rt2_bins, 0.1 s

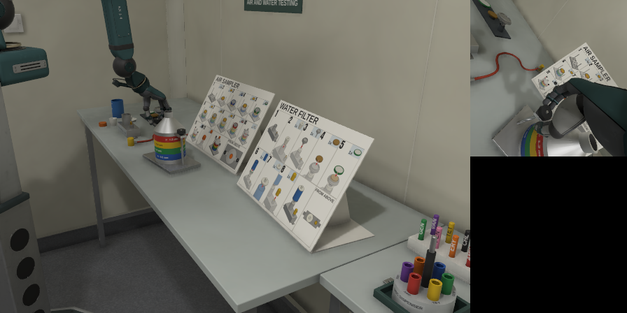R 480 -226 992, -3 -8 -100, 92 -40 0, 37, tips 15 21 124, 24 72 125, 7 73 125. Base. Camera -800 -1024 1412, 87 33 -36, 36 -93 0

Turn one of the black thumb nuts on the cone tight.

0 128 128 128 114 133 146 173 128 131 128 128 124 128 128 123 128 128 128 128
